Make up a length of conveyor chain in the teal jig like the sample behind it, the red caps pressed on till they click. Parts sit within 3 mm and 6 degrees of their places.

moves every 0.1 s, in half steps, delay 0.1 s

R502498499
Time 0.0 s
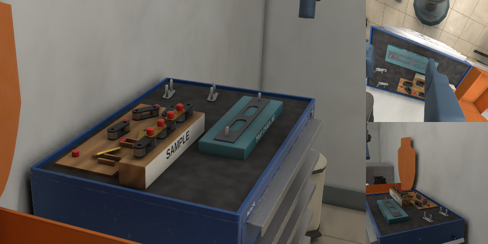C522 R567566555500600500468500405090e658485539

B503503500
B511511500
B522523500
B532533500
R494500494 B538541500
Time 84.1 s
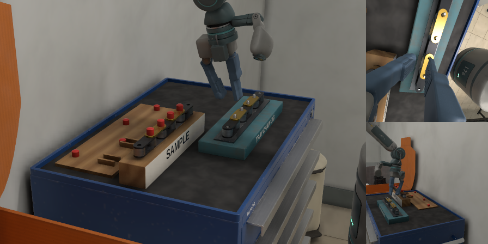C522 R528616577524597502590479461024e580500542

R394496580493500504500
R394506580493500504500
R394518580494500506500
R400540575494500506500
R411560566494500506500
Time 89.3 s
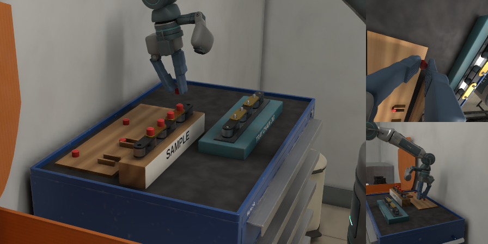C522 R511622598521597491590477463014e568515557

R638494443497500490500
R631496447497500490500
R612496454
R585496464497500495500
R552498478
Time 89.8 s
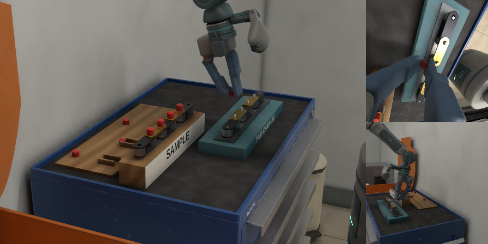C522 R539621587526596489589472463014e584501549

R525500488
R510500494
hold
hold
hold
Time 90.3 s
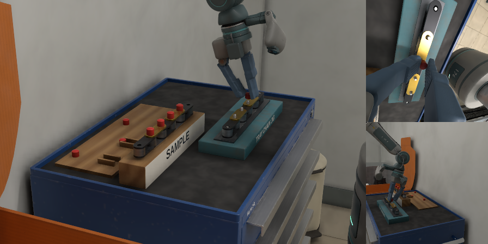C522 R544622585527595489588470464014e585500549

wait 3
R502500499499500498500
R500500500498500497500
R500502500
R501502497
R503504496
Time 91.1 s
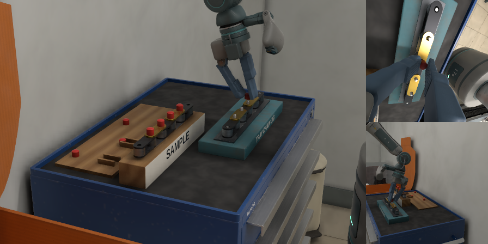C522 R544622585529595488588468464014e584501550

R503506496
R502508499
R502508499
R502506499
R501506497
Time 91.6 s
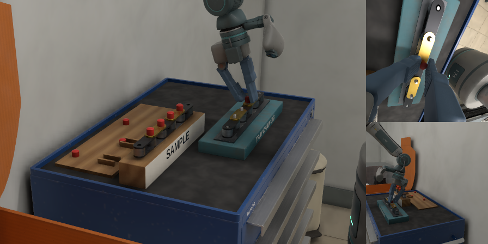C522 R544625585529595488588469464014e583502550

R501508497
R501508497
R501498497
hold
hold
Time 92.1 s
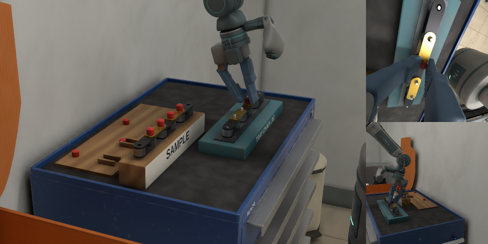C522 R544625585529595488588468464014e583502550

R502498499
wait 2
R502504499
R502510499
R502516499
R502522499
R502524499
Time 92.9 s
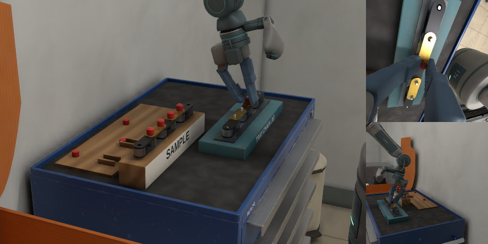C522 R544625585529595488588469464014e582502551

R502526499
hold
hold
R502518499
R502510499
R502504499
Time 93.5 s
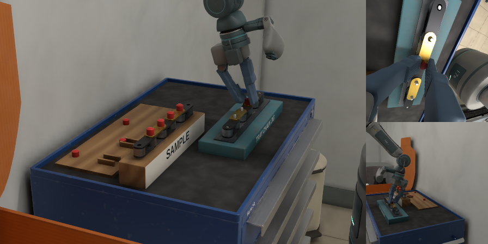C522 R544625585529595488588468464014e582502551

R502500499
R503498498
hold
hold
R503498498500500500510
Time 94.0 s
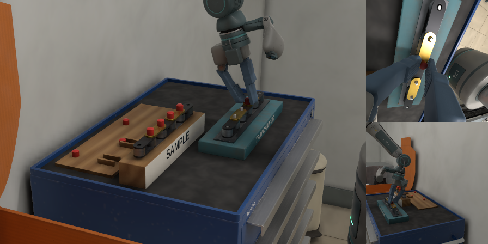C522 R544625585529595488588469464014e583502551

hold
R503496498
hold
hold
hold
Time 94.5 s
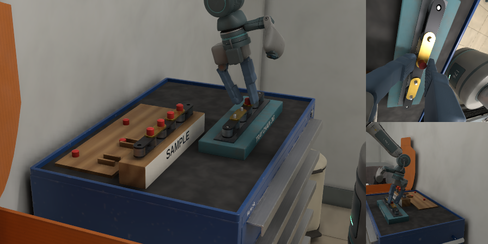C522 R544625585529595487588468464024e583502551

hold
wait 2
R503488496
R503476496500502500500
R490466494501510502500
R468464495503522501500
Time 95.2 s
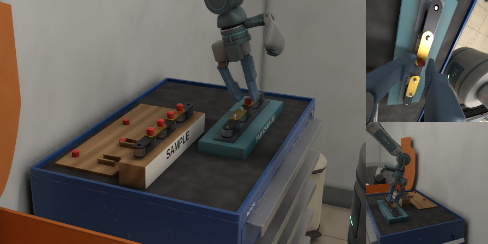C522 R543620584528595487586469460024e585500549

R427474493503542501500
R392488492502560503500
R369498491503574505500
R362498490505580504500
R359498490505582504500
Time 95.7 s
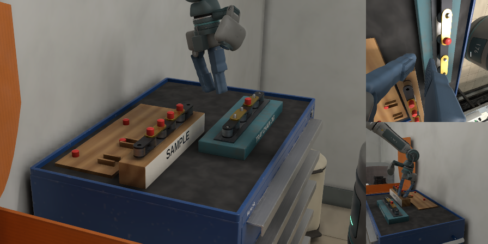C522 R517618583518596478557472423024e574508553

R357498491506582506500
R358500492507582505500
R358506492506582503500
R365524493506578503500
R377542493506570503500
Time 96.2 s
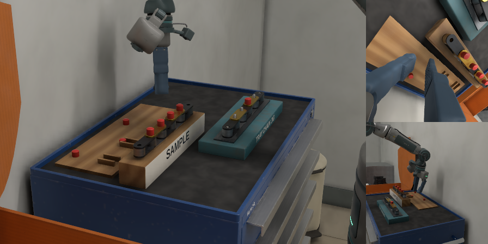C522 R482620582500597477493477403024e559522555

R403554495504556503500
R429552496502542503500
R461538499502526503500
R483520498502512503500
hold
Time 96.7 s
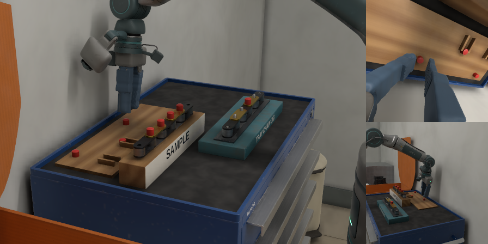C522 R465631581493598480463479410024e550533555

hold
R502498499
hold
hold
R502498499
hold
hold
R502498499
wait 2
R502502499
R502508499
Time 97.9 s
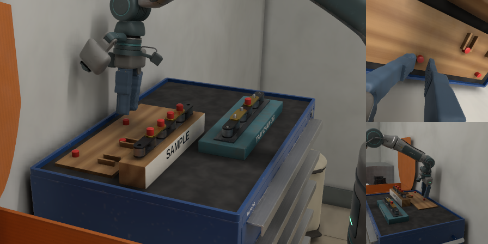C522 R465631581492598481463479410024e550533555

R502518499
R502524499
R503528498
R503524498
R503514496
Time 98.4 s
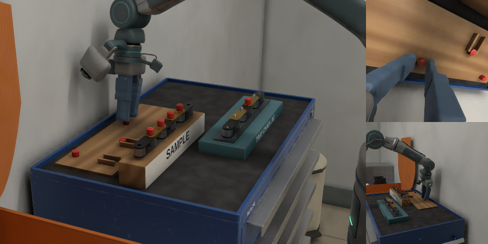C522 R465637581492598480463479410024e549536556

R501506497
hold
hold
hold
R503498498500502500476
hold
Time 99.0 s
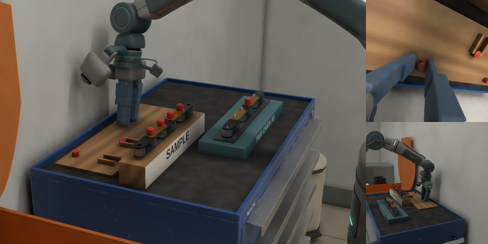C522 R465639581492598481462479410024e549536556

hold
hold
hold
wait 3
R511488496
R529472491
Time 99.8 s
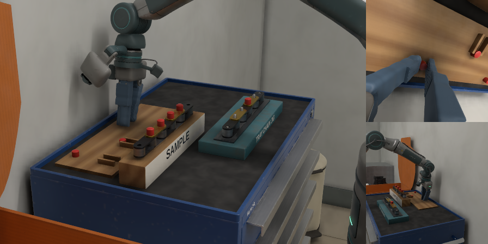C522 R465639581492598481462479410014e549536556

R566442479
R601416467498498501500
R628404458496498500500
R642410455494500501500
R646434453
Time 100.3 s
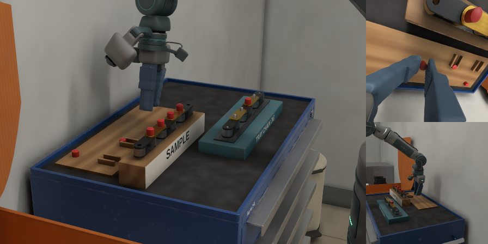C522 R487622574490597479463477410014e569510549

R646456453495500498500
R639478454494498497500
R632494458495500498500
R613518464495500498500
R587534472
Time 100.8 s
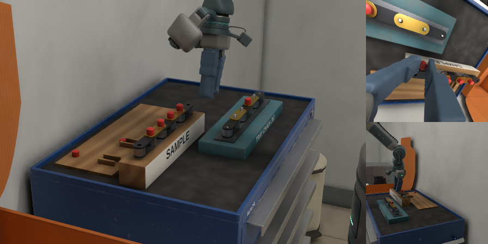C522 R524616563489596475463473411014e593494540

R552536482
R526524490
R511510496
hold
R502498499
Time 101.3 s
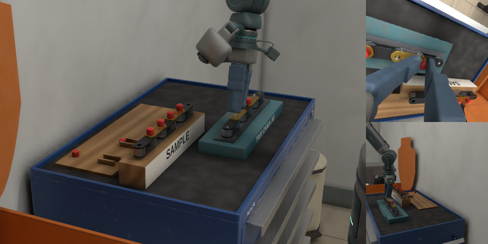C522 R531622560490596474463472411014e594494540

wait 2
R501500497
R501500497498498501500
R501502497
R501502497
R501504497
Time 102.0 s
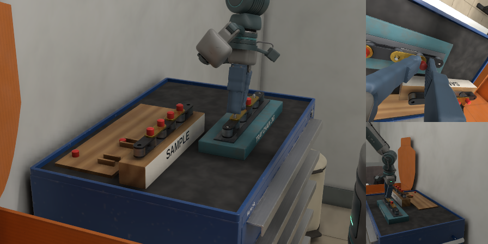C522 R531623560490596473464472411014e593494540

R502506499
R502506499
R503506498
R503506496
R502506499
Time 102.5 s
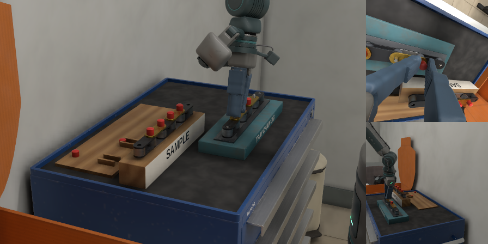C522 R531625560490596473464472411014e592495541

R502506499
R502506499
R502508499
R502498499
hold
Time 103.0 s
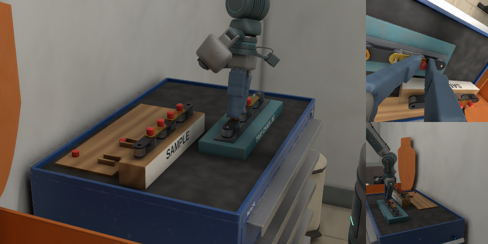C522 R531625560490596473464472411014e592495542

hold
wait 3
R503504496
R503510496
R503516498
R503522498
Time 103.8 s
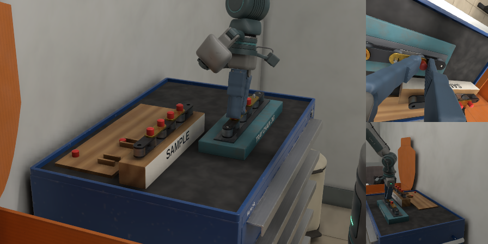C522 R531625560489596474464472411014e591495542

R502524499
R502526499
hold
R503524498
R503516496
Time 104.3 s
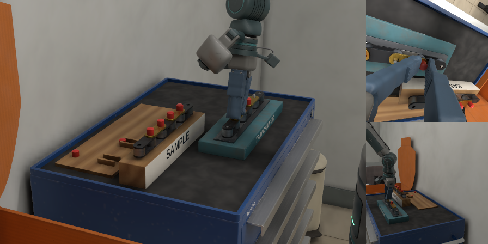C522 R531626560489596474464472411013e591495542

R503508496
R503502496
R503498498
hold
hold
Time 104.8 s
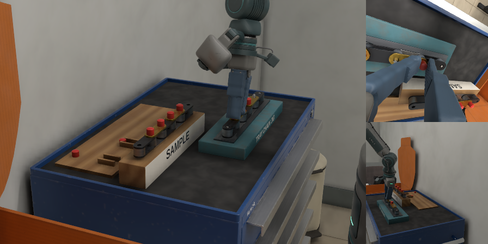C522 R531626560490596474464472411014e592495541

R503496496500500500510
hold
hold
hold
hold
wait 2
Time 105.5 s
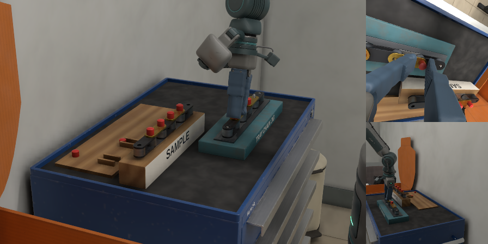C522 R531625560490596474463472411023e592495541

R499488498
R493474495
R466454489
R435446479502500499500
R398454470
R375472460504500500500
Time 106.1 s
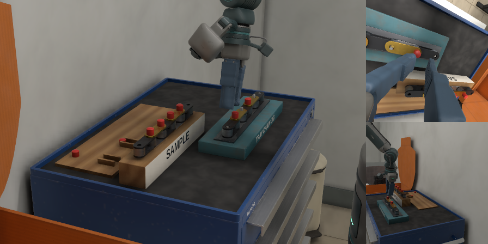C522 R519615557490596475463473411024e590495538

R361488456
R357494454503500501500
R358498456503500501500
R358500456503500501500
R359504457503500501500
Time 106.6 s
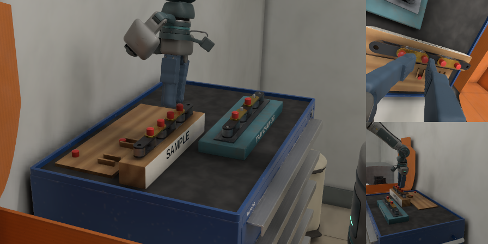C522 R483614546492597478463477410024e568506536

R359512457
R363536460504500503500
R371560462
R393572468
R420568476501500502500
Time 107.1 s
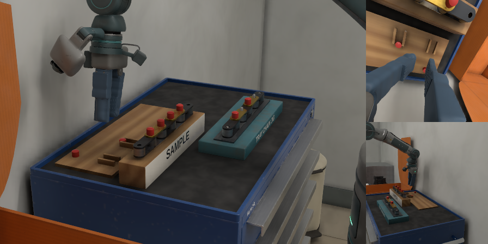C522 R450624536493598480463479409024e544532533

R454546487
R478524494
R494508501
R501502502
hold
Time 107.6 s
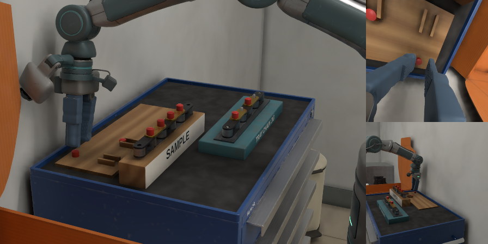C522 R443631534493598481463479409024e538542532

hold
hold
hold
R504496503
hold
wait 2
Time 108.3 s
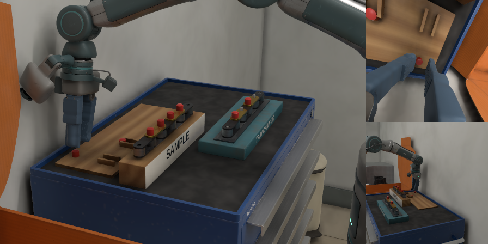C522 R443631534492598480463479409024e538541532

R505502502
R507506501
R509516500501500502500
R507522501
R507524501
R503522501
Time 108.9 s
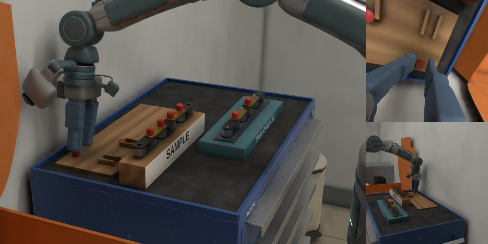C522 R444635534492598481464479409024e538541532

R503514501
R503506501
hold
hold
R503498501500500500476
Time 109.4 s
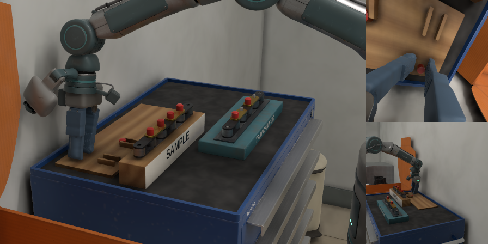C522 R444638534492598481463479409024e538542532

hold
hold
hold
hold
hold
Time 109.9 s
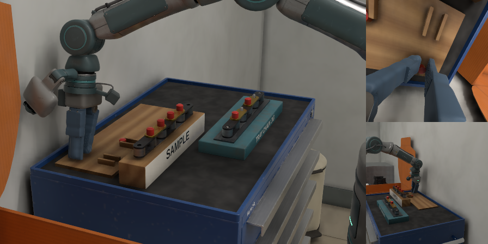C522 R444638534492598481463479409014e538543532

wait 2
R514486504
R531472510
R567440526498502501500
R602414539
R630394551498500501500
R640396554497498499500
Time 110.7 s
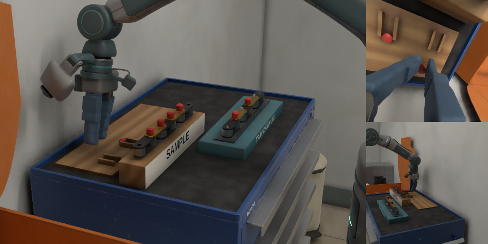C522 R458626540490598480463478410014e553520535

R644416557
R642442558496500497500
R644468557
R644484557496500497500
R646494556
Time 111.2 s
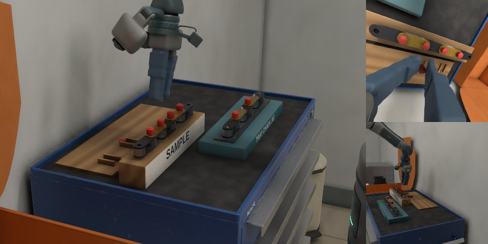C522 R497611555489597478463475410014e580500538

R643500555497500499500
R642510553
R634522551
R613540542499498498500
R585552533
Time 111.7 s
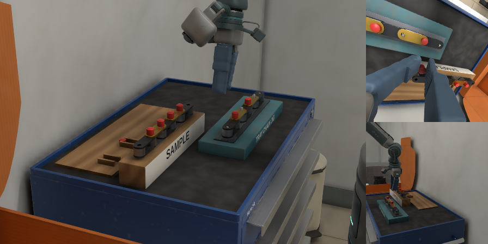C522 R528613567488596476463473411014e597493540

R553546521
R529530511
R513512502
hold
R501498497500500500500
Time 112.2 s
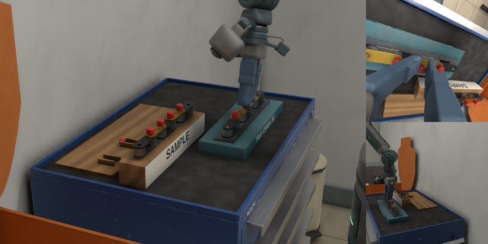C522 R538622571489596475464473411014e597494544

hold
hold
R502498499
hold
R501498497
R500498496
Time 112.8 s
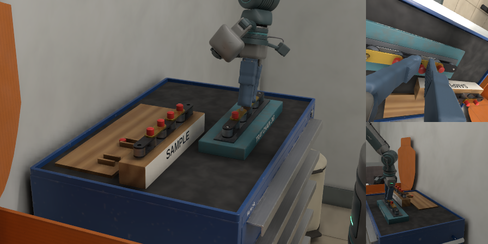C522 R538622571489596475464473411014e597494544

hold
hold
hold
R501498497498500501500
R503498496494500501500
R503500496
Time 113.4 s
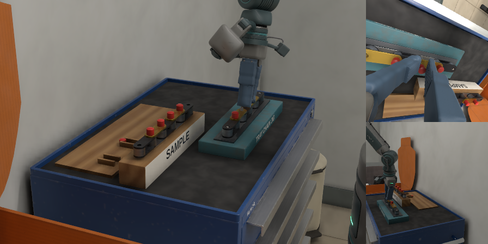C522 R538622571489596473464471411014e596494544

R501502497
R501504497
R501506497
R503506496
R501506497
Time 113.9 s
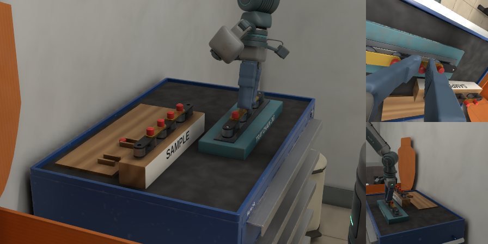C522 R538624571489596473464470412014e595495546

R501506497
R501508497
R501508497
R503508496
R501498497
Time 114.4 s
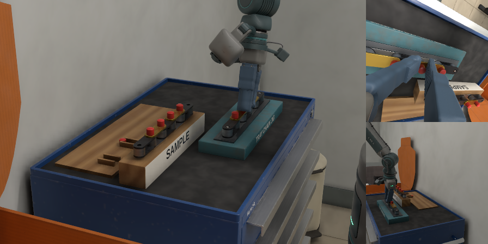C522 R538625571489596473464471411014e595495546

hold
hold
hold
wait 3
R503506496
R503512496
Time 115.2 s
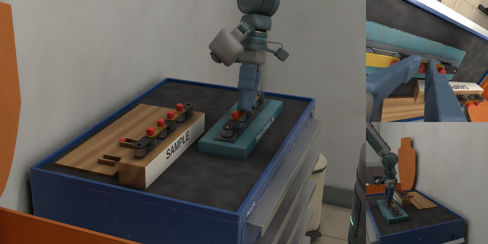C522 R538625571489596473464471411014e595495546

R503518496
R503522496
R503524496
R503526496
hold
